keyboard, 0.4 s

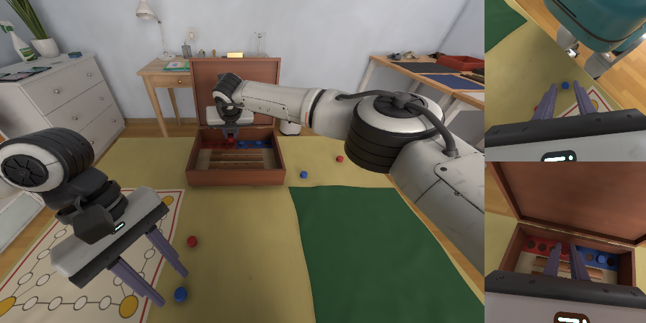R -43 369 556, -5 82 57, 100 0 10, 20. L -127 370 95, 35 91 -24, -57 0 -82, 40. Base. Head 0 42. Camera 431, 0 67 74, 100 0 0

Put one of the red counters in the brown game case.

R> f19 w5 x20
